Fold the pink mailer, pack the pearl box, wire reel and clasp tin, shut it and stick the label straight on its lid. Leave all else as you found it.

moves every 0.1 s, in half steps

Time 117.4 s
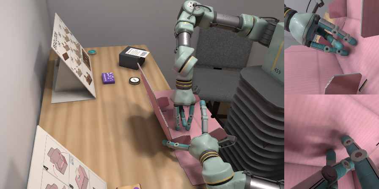C535 R546661440504596474523473406037t500534630i519516657m482509656e554579520 L553647418489514598580560500142t500609627i593446631m403444627e627630341

Ri490496498 L535514517498494521500
Ri490496498m509487496 L523514519499490514500m504502504
Ri490494498m508488496 L512506522500484506500m505504505
Rm506489496 L503500524500480500500m506504506
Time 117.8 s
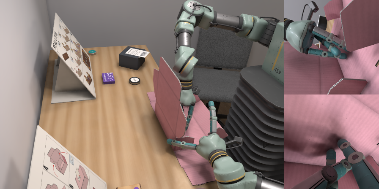C535 R545661439503596473523473406030t500534630i511513655m484508656e554578520 L557649420481514597573569504142t500609627i593446631m402443626e634633339

Ri495496499 L497496527500478497500t500499501i501500500
Ri498497499m507488496 L496494522499484493500t500490508i491505506m501502501
Ri504501501m507488496 L495492515496490487500t500488510i489507508m501501501
Ri506503501 L494488508494496484500t500500499e487482498
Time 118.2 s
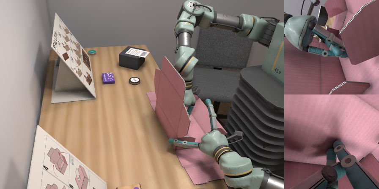C535 R545661439502596474523474406024t500534630i506509654m486507655e555578520 L556648422471516594573567511142t500606630i586450635m405444629e637632337

L488486505492498480500t500498501i502499499m501501502
Ri505503501m505489497 L487484504492498480500t500495503i499500501m506505506
Rm504489497 L490484501492498480500t500492506m507505507
L490484501491498481500m508505507
